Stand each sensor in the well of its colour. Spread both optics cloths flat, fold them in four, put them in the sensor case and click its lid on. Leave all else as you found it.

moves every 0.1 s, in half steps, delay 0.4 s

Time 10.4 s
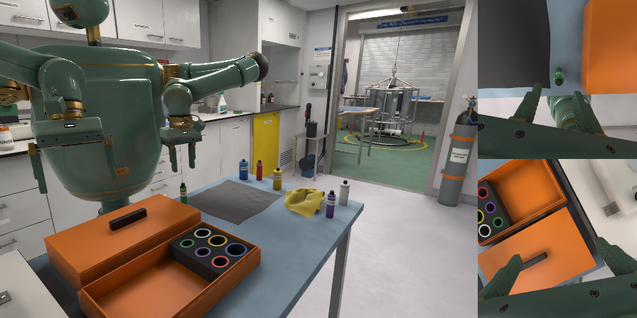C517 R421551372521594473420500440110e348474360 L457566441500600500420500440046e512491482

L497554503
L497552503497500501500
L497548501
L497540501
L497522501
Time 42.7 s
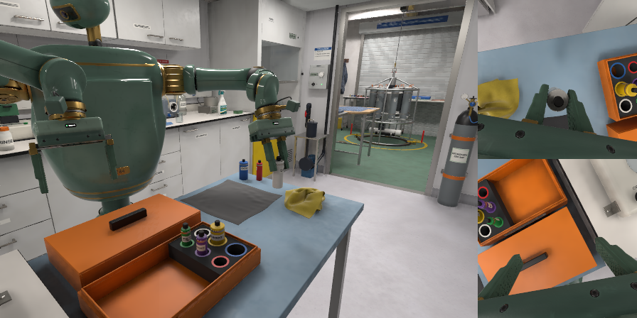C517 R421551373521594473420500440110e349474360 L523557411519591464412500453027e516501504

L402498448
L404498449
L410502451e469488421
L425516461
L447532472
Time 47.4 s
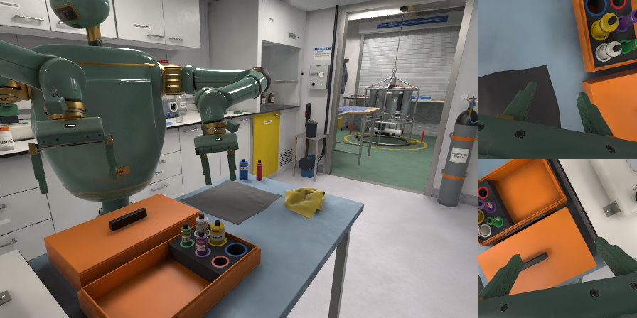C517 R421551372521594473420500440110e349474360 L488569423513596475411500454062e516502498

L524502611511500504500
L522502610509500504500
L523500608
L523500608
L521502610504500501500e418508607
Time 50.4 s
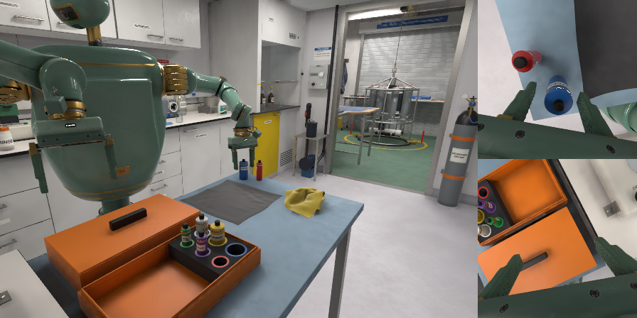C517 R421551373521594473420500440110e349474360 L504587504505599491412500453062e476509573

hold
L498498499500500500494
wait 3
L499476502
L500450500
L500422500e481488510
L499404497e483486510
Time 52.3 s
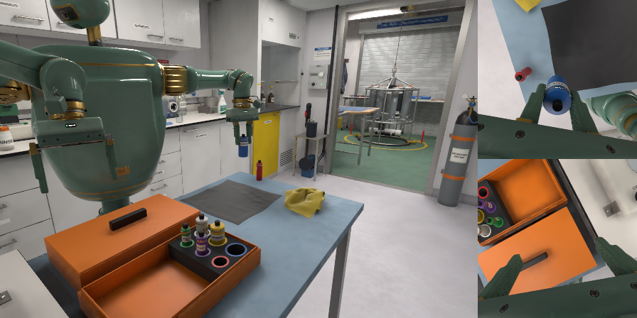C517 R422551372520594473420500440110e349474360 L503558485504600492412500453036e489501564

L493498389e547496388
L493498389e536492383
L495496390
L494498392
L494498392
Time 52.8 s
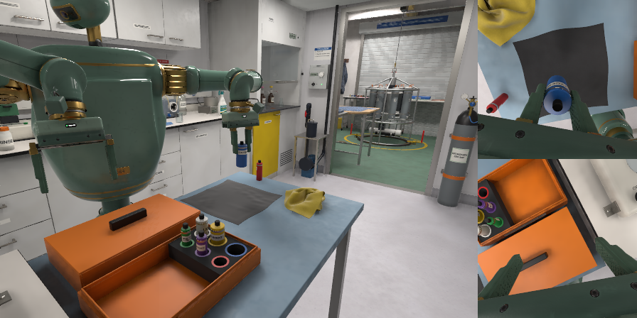C517 R422551373521594473420500440110e349474360 L501558456504600492412500453036e510502535

L494498392
L494498392
L495498390496500499500
L495498390
L496498391
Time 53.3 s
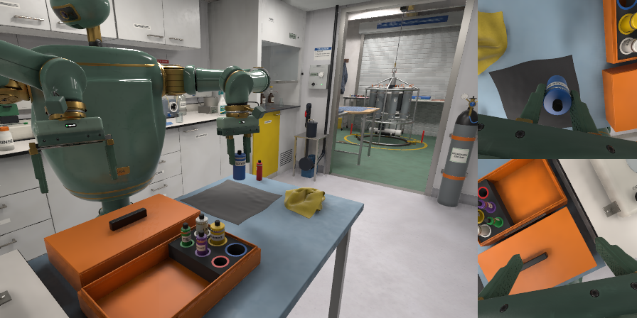C517 R421551373521594473420500440110e349474360 L500558428504600492412500453036e516501504

L496496391
L495496390
L496498393
L496502397
L498516415
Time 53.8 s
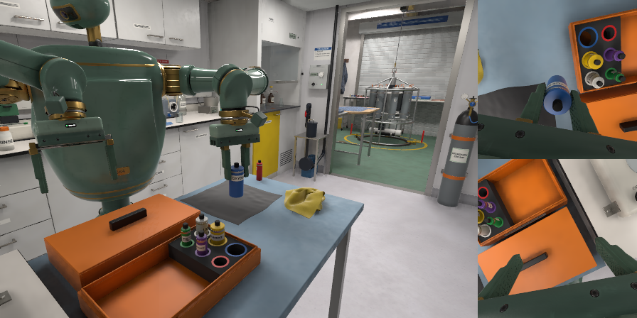C517 R421551373521594473420500440110e349474360 L498558399504600491412500453036e511502477

L500530440
L502546468
L504556491498500499500
L504554500
L504544501
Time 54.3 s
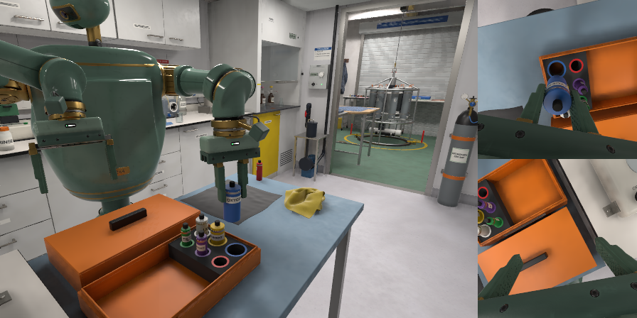C517 R421551372521594473420500440110e349474360 L497561374504600491412499453036e496504452

L501526503
hold
hold
L502498501
hold
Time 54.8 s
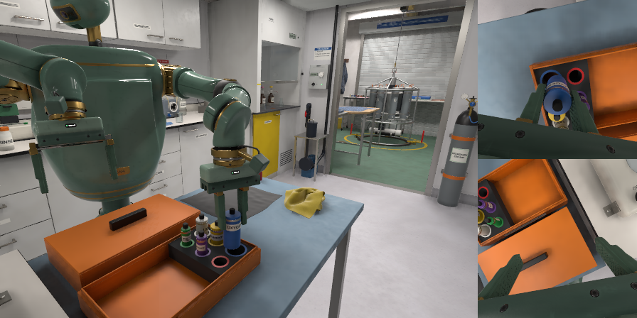C517 R421551372521594473420500440110e349474360 L497573371504599491412499453036e491512448

hold
L502502505
L506504507
L508504507
L507504505
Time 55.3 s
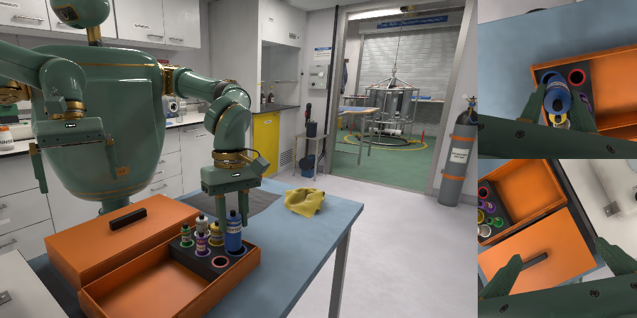C517 R421551372521594473420500440110e349474360 L497574371504599490412499453036e491512448

L503508503
L501512503
L499520502
L499526502
L497530501
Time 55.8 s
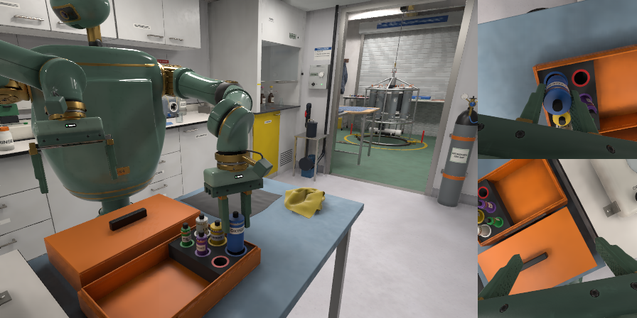C517 R421551372521594473420500440110e349474360 L499576373504599490412499453036e492513449

L500528500
L500522500
L499514502
L499506502
hold
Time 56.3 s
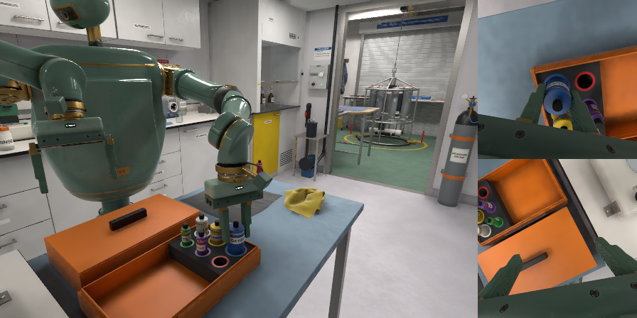C517 R421551372521594473420500440110e349474360 L499582373504599491412499453036e491516449

hold
hold
L500498500500500500510
L500498500500500500507
hold
hold
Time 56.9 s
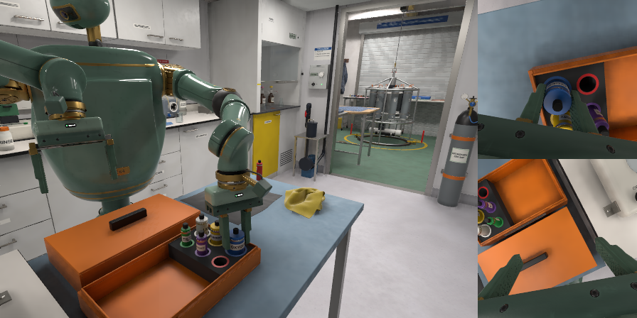C517 R421551372521594473420500440110e349474360 L499585373504599490412499453036e490518449

L499486502
L499464502
L501440507500500500507
L503422519498500499500
L509430542e551460551
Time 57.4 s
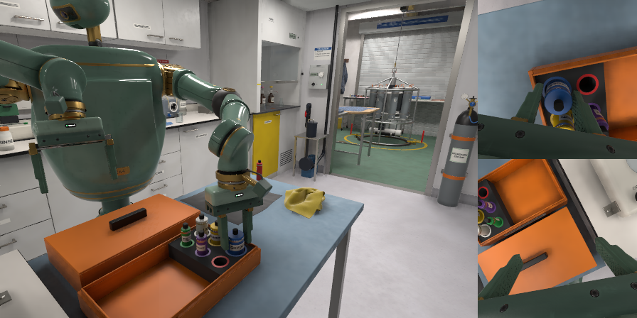C517 R421551372521594473420500440110e349474360 L499585373504599491412499453043e490518449

L514462577496500499500e567472579
L518490600494500498500
L521500610494500498500
L519500609494500498500
L519500609494500498500
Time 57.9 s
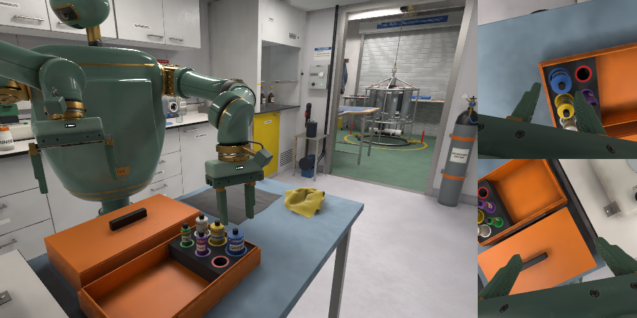C517 R421551372521594473420500440110e349474360 L499570377505599489411499453050e497511455

L519502609496500499500
L519502609497500497500
L519502609495500496500
L519502609494500498500
L519502609494500498500
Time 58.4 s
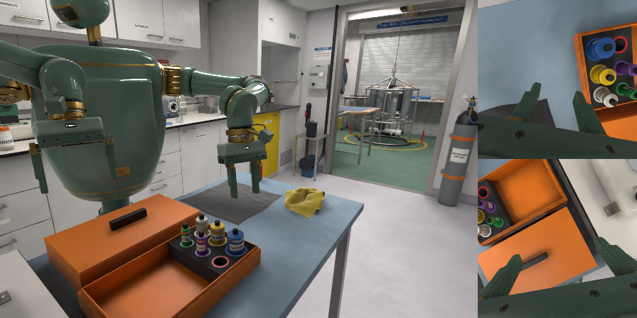C517 R421551372521594473420500440110e349474360 L504569403508598483411499454050e513509483

L519500607494500498500
L519500607494500498500
L519500607495500496500
L519502607495500496500
L519500607494500498500
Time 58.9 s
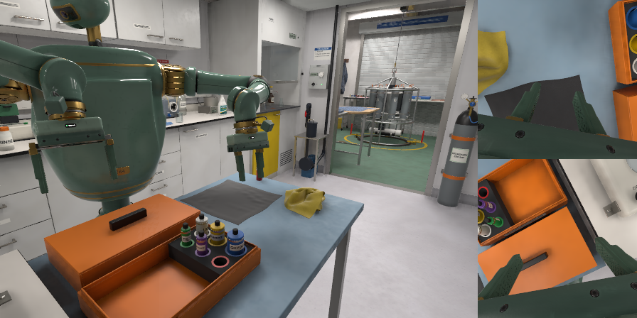C517 R421551373521594473420500440110e349474360 L509569431512597477411500454050e515508514

L518500606494500498500
L519500607495500496500
L519500607495500496500e418476590
L519500607494500498500e413478583
L518500604494500498500e410480574
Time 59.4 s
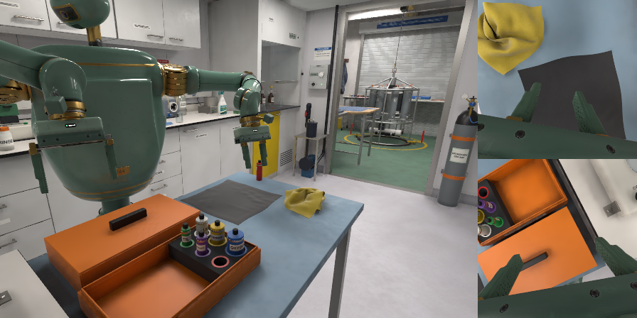C517 R421551373521594473420500440110e349474360 L514569459515595472411500454050e505503545

L519498603495500496500e413480560
L516500588497500497500
L512500565496500499500
L507502542498500499500
L503500519
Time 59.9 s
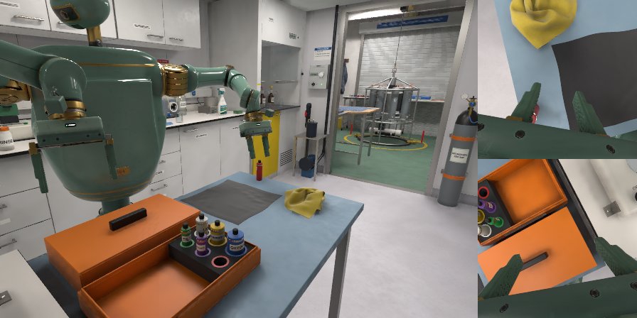C517 R421551373521594473420500440110e348474360 L519569486517593466411500454050e484496568

L500498504
hold
hold
L493520495
L489542491
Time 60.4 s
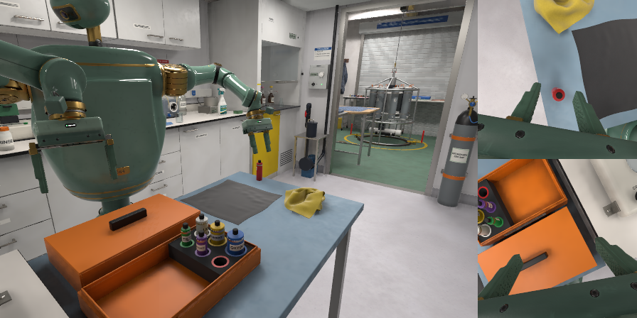C517 R421551373521594473420500440110e349474360 L522569501519591464411500454050e471494575

L490556492e521516491
L497560497e521522491
L499556502e519522490
L499546502
L499526502
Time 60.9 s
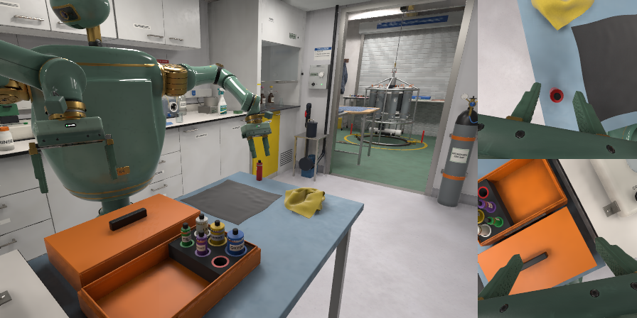C517 R421551373521594473420500440110e349474360 L520575500519591464411500454050e473495574

L498510499
hold
hold
hold
L500498500500500500469
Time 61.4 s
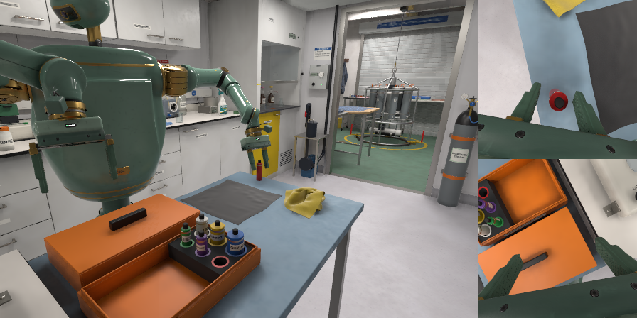C517 R421551373521594473420500440110e349474360 L520587500519591464411500454050e478499572

hold
hold
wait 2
L499500502500500500494
hold
hold
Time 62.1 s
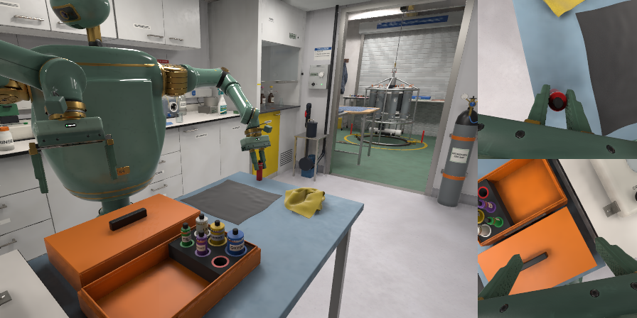C517 R421551373521594473420500440110e349474360 L520587500519591464411500454023e478499572

hold
hold
L502500501
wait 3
L500476500
L500448500
L498416499e467478517
L497398497e465478516
L497392486500502500500e477478510
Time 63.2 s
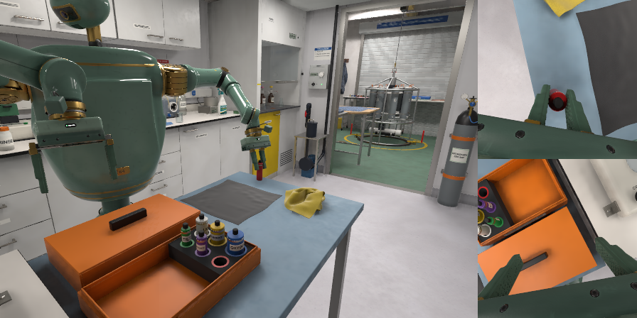C517 R421551373521594473420500440110e349474360 L520587500519591464411500454023e478499572

L494404467499506502500
L486440434499514502500
L477474402500522500500
L475494386498524499500
L473498384498524499500
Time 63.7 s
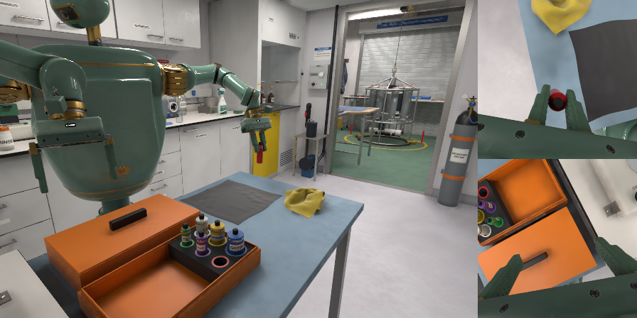C517 R421551373521594473420500440110e349474360 L520565499519591464411501454023e471493575

L473498386497524501500
L472498387500526500500
L472498387500524500500
L473500386498524499500
L474500388498524499500
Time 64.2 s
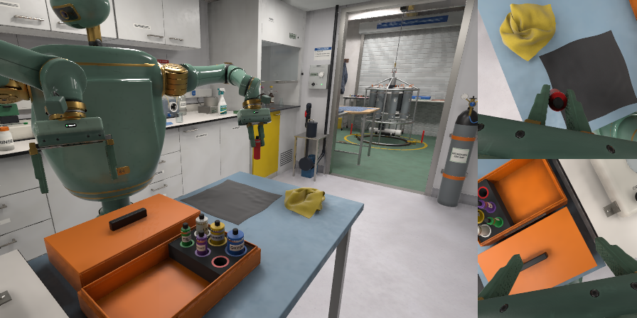C517 R421551373521594473420500440110e349474360 L515558475513592462405500470023e488495564

L472498387498524499500
L472498387500524500500e544522386
L472498387500524500500
L474496388498524499500
L473498390498524499500
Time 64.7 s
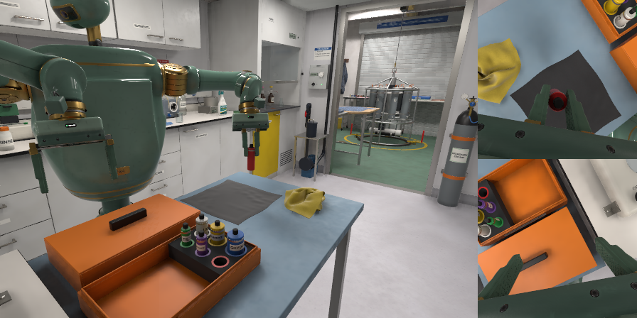C517 R421551373521594473420500440110e349474360 L508558446503592460400500492023e508504540

L473496390498524499500
L475498391498524499500
L475498391498524499500
L473498390498524499500
L473498390498522499500
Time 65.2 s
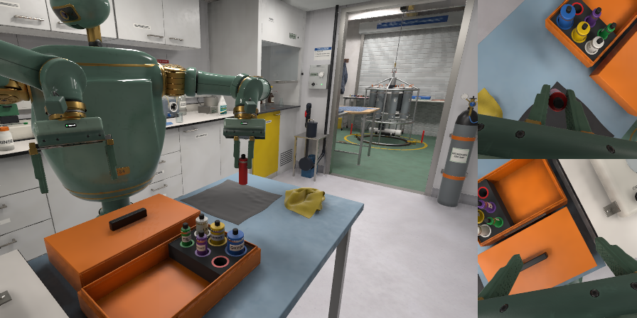C517 R421551373521594473420500440110e349474360 L501558416494592461401500514023e516509509

L475498391498522499500
L478498390498524499500
L479500392498524499500
L480514410498520499500
L486528434496514499500
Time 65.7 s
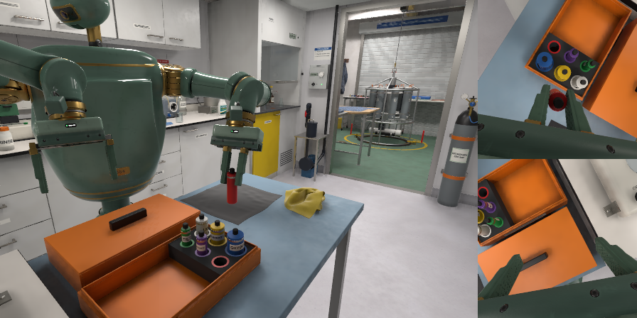C517 R421551373521594473420500440110e349474360 L494558388485592463406499535023e511512479

L493546463
L501558487
L504560500
L504550501
L501528503
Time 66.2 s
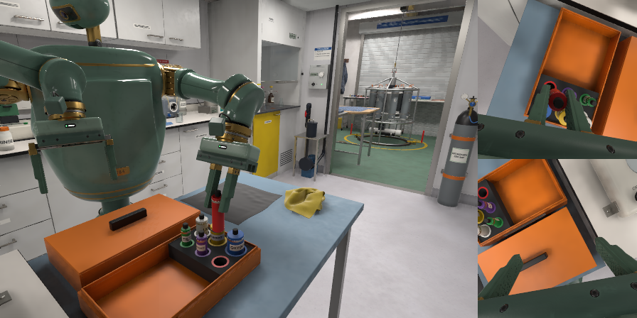C517 R421551372521594473420500440110e349474360 L489561362478592466415499553023e496514453

hold
hold
hold
hold
hold
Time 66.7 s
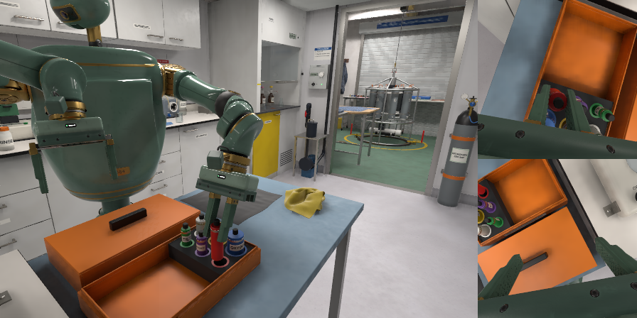C517 R421551372521594473420500440110e349474360 L488574360478591465415500553023e492520451

L503500503
L506502507
L508502507
L507502505
L501506503
L499514502
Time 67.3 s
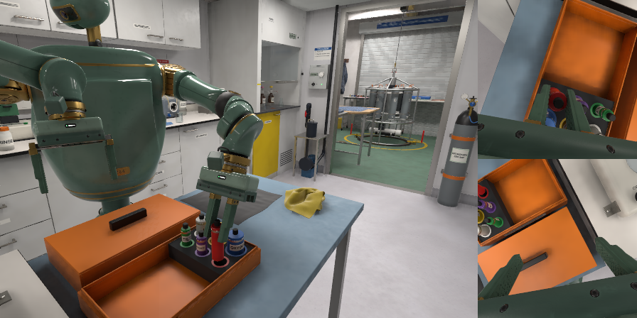C517 R421551372521594473420500440110e349474360 L489574361478591465415500553023e492520452

L499522502
L500526500
L499532502
L499530502
L501522503
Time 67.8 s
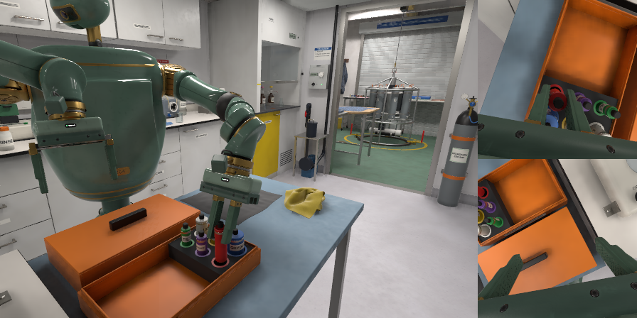C517 R421551372521594473420500440110e349474360 L490576362478591465415500553023e493521452

L501514503
hold
L501502503
hold
hold
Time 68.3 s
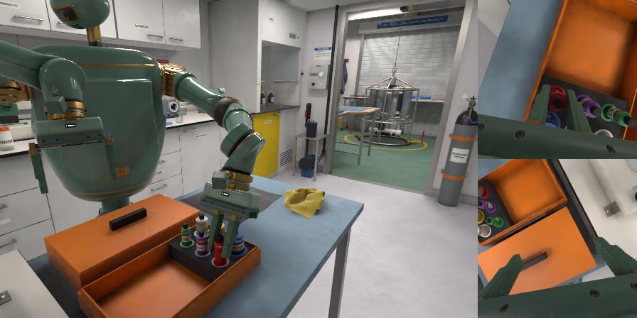C517 R421551372521594473420500440110e349474360 L490583362478591465415500553023e491525452

R481500505502484505460 L501498503501500498510
R459500511504468510460 L501494503501500498508
R434500514509450516460 L500476500
R418500517511438522460e422502501 L497452501e513472501
R409502517512432524467e422494507 L498430510502502501500e523460512
R407502521512430524500e424490512 L496420526503504499500
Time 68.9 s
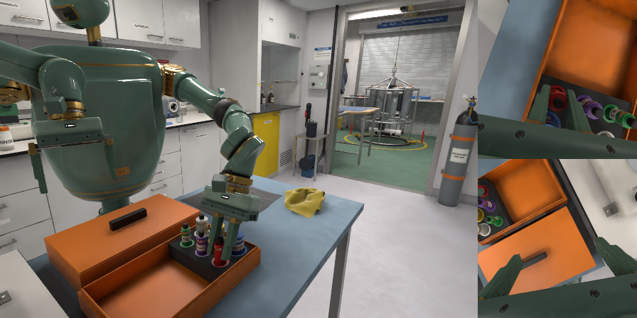C517 R420551373520594474422499437103e347474359 L490584362478591465415500553027e491526452

R407500521512432524500e433490516 L489444558507510494500
R413500519510434523500 L483474590510514491500
R429500515508446518500 L481492607513516490500
R449500510506462513500 L479498610513518490500
R473500504503480510500 L478500610513518490500
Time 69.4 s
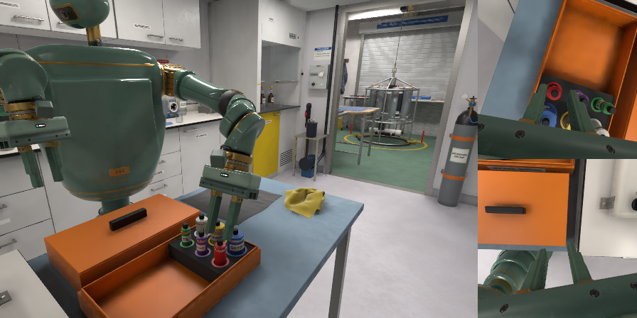C517 R400552377513599491467496406030e328474360 L490571364479592466416500554031e496519455

R488500502 L478500610513518490500
L479498610513518490500
L480498608513518490500
L479498610513518490500
L479498610515518491500
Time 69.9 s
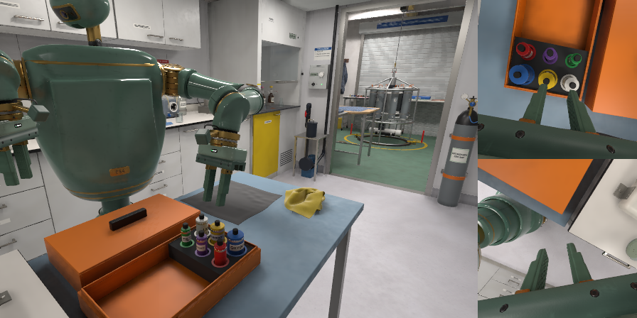C517 R384552380501600500508500400030e317475363 L485568389484596477424503565031e508515473

L480498608515516489500
L480498608513516488500
L479498606513516490500
L482498598512516492500
L485498580509514493500
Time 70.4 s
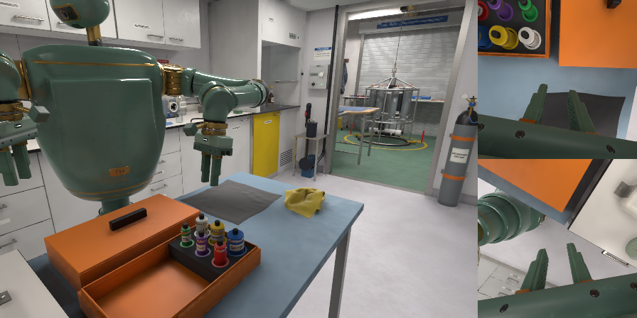C517 R384552380500600500508500400030e317475363 L479567418491599488435503576031e514512489

L489498558509510495500
L494500530
L498500510
hold
hold
